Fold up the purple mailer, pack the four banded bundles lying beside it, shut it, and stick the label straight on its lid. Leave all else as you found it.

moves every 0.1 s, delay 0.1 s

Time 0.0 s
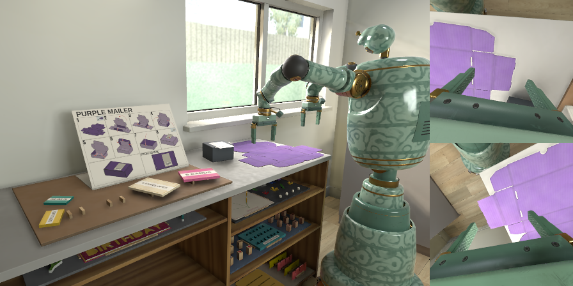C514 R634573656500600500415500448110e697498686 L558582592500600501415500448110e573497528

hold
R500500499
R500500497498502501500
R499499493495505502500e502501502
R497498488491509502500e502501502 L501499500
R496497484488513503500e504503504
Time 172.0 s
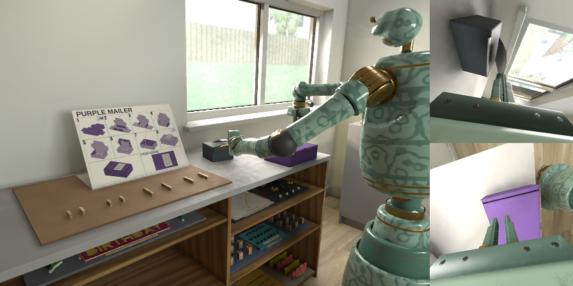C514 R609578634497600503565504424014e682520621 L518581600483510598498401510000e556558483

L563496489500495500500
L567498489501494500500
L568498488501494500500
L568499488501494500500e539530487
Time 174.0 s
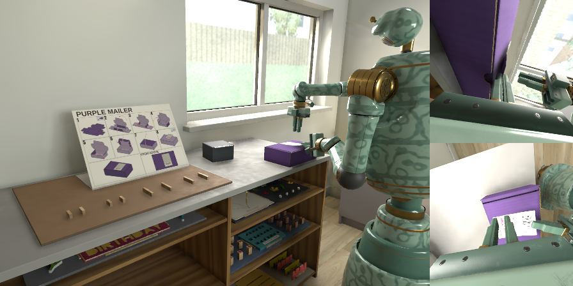C514 R609578634497600503565504424014e682520621 L611590611464521591492402519000e619589490

hold
R494510487
R487521474500499500500
R484526468
R485525470500499500500
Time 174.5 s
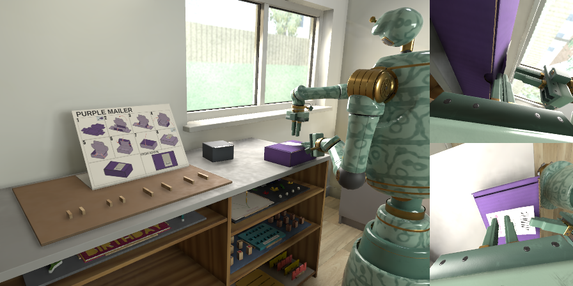C514 R605584627497600503565504424014e680523620 L611590611464521591492402519000e618589490

R491519482
R498513494
R501509499
R501509500
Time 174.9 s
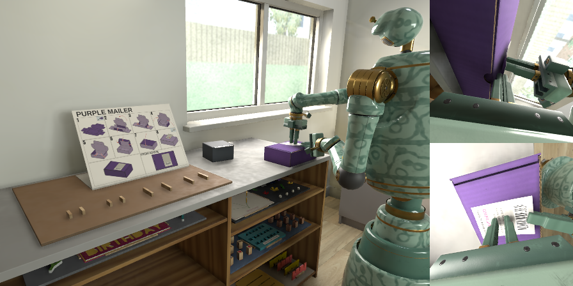C514 R602591620497600502566504425014e675527616 L611590611464521591492402519000e618589490

R500509500
hold
R501508500 L501496500
R501508500 L501494500501500501518
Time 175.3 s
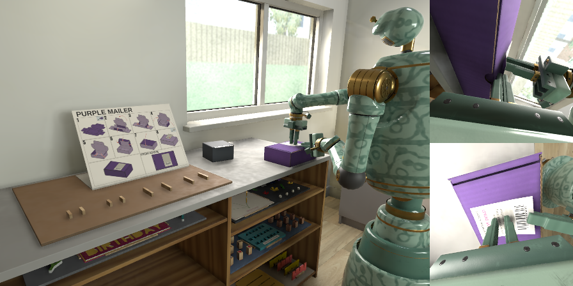C514 R602592620497600502566503425014e675528616 L611591611464522591491402520000e618589490

R501509500 L501491499
L502490497501500502500
L504497491498500501500
L506497485496500499500
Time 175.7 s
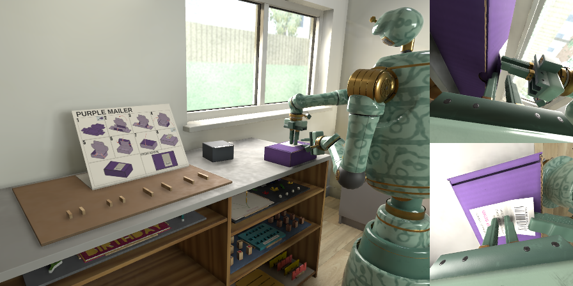C514 R602592620497600502566503425014e675528616 L611588611464521591492402520018e618589491

R500508501 L501498485494500498500
L496498486492500497500
L491496485490500496500
R500509501 L488495484488500495500
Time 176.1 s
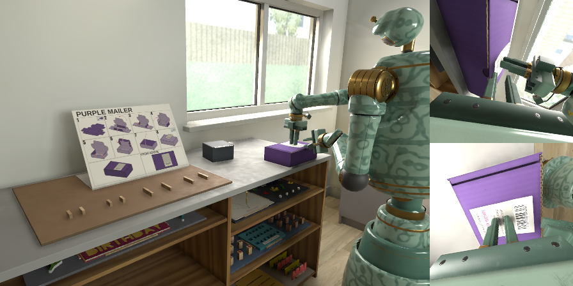C514 R602592620497600502566503425014e675528616 L611587604465531588488405529018e619590487

L484494484489500496500
L481493484492500497500
L479493484494500498500e490500497
R500508500 L479492484494500498500e490500498
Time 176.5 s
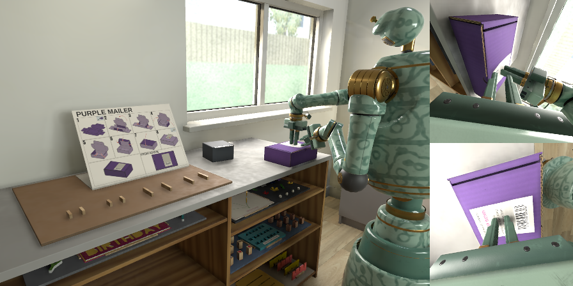C514 R602592620498600502566503425014e675528616 L605584596468545583483411542018e618590485

R501501500 L479492484494500497500
R501492499 L480492484494500497500
R501488499 L480492484493500498500
R501489499500500500540 L481491483493499498500
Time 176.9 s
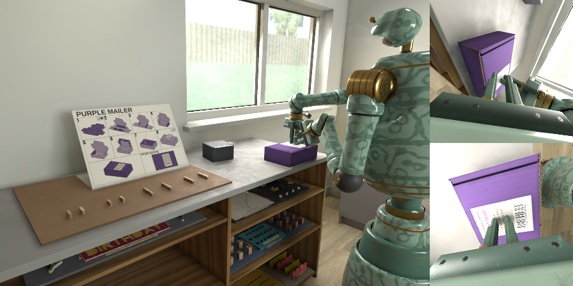C514 R602591620498600502566503425014e676528616 L596580589470554579480416550018e614590484

R501495499500500500540 L481492483494499498500
R501499499500500500540 L480492483494500498500
R501501499500500500514 L480492483494500498500
L480492482493500498500
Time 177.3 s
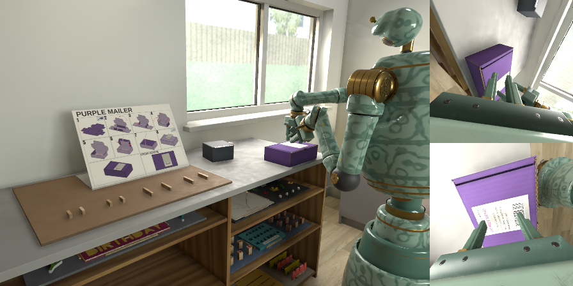C514 R603589620498600502566503425068e676526617 L587577582472562573478422558018e612590486

R500504500 L480492482493499498500
R500507500 L480492483494499497500
R501509499 L480492483494500497500
R501509499 L481492483493500498500e500496520
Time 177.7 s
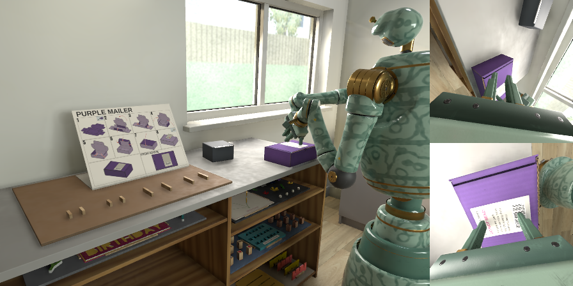C514 R603591620498600502566503425068e676527617 L578573574474570567475428565018e611589491

R500509500 L481492482493499498500e501496523
R500510500 L482493484494499498500e501495523
R500511500 L488496491496500499500
L495499498
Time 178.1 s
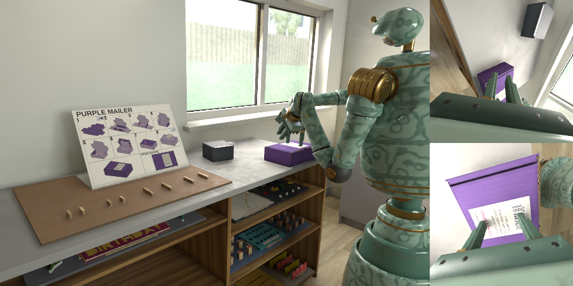C514 R603592619498600501566502425068e676528616 L571570567476576561473435571018e611587499

hold
hold
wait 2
L499501501
L498501502
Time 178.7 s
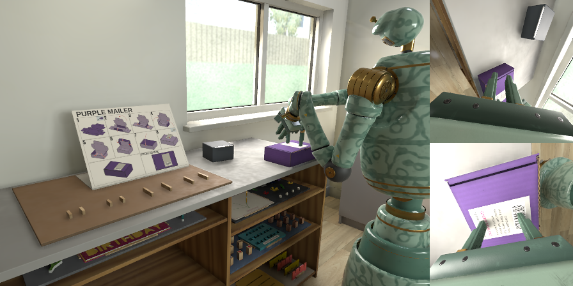C514 R603592619499600501566501425068e675529616 L570570567476576560473435571018e611587501

hold
hold
hold
R503492502 L500500500500500500540
R508475505 L500500500500500500540
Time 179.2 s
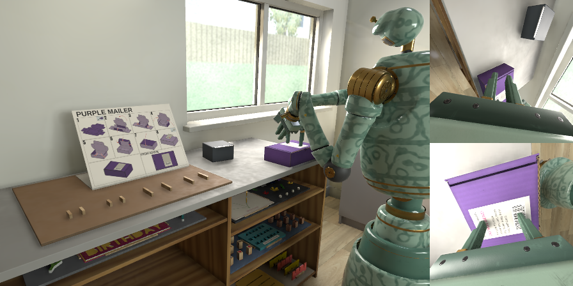C514 R603592619499600501566501425068e675529616 L570570567476576560473435571018e610587501

R522467513 L500499500500500500540
R537471520e539480522 L501499499500500500526
R545476525
R547477526
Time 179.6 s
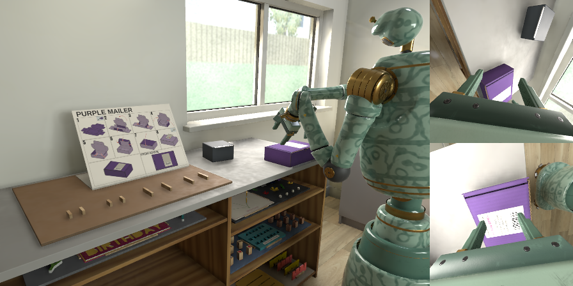C514 R612582625497600503566504425068e686522623 L570570567477576560473435571080e610587501

R547477526
R543479524
R528487515
R511495506
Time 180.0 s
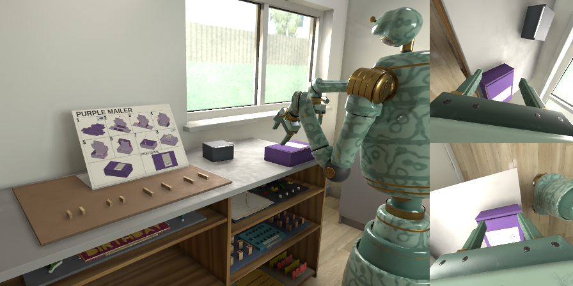C514 R631572635497600503566504425068e705516629 L570570567477576560473435571080e610587501

hold
hold
R501499500
hold
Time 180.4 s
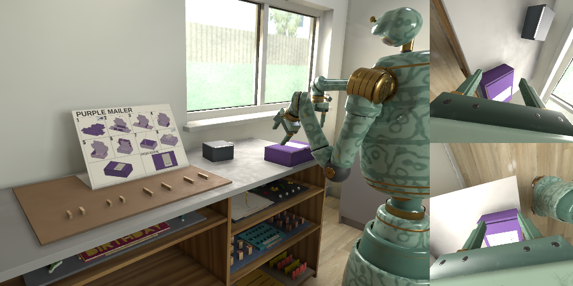C514 R634571637497600502566503425068e707515629 L570570567477576560473435571080e610587501

hold
hold
hold
L501499498
hold
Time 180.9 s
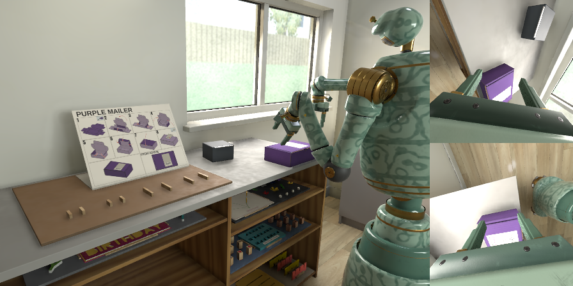C514 R634571637498600502566503425068e707515629 L570570567477576560473435571080e610587501

hold
L500500500
hold
hold
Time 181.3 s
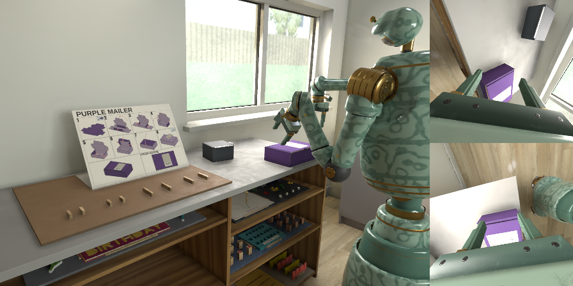C514 R634571637498600502566503425068e707515629 L570570567477576560473435571080e611587500

hold
hold
hold
hold
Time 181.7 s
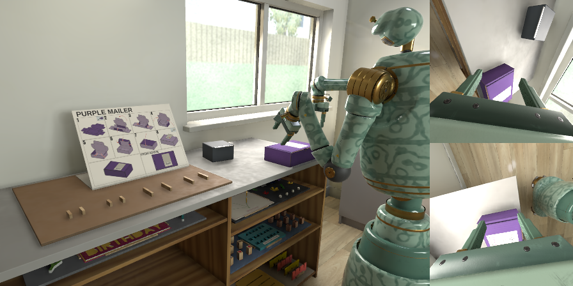C514 R634571637498600502566503425068e707515629 L570570567477576560473435571080e610587500

done
